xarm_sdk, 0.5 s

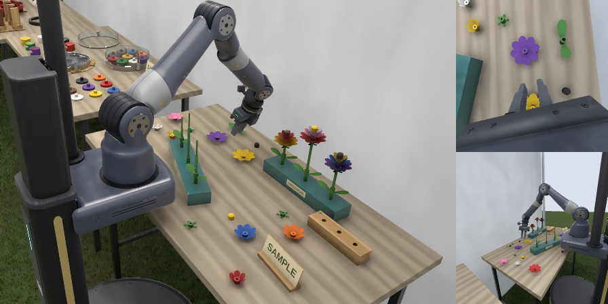R 561 164 80, -7 39 -92, 98 18 0, 23. Base. Camera -359 -1013 876, 52 69 -51, 82 -57 6
arm.set_servo_cartesian([560.9, 163.9, 80.1, 179.9, -23.4, 100.5])
arm.set_gripper_position(178)
base.move(0.0, 0.0, 0.0)

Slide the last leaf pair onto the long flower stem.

arm.set_servo_cartesian([635.9, 256.6, 66.4, 179.6, -23.7, 100.7])
